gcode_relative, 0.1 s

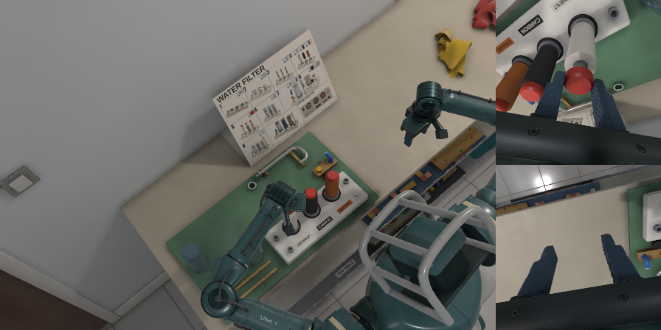R 361 -360 1063, 0 0 -100, 0 100 0, 54. L 450 67 1032, 17 -17 -97, 71 71 0, 33. Base. Camera -39 374 2393, 44 -20 -88, -62 -78 -13

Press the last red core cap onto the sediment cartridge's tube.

T2 G91 G1 X0.0 Y0.0 Z0.0 A0.0 B0.0 C0.0 S0.0
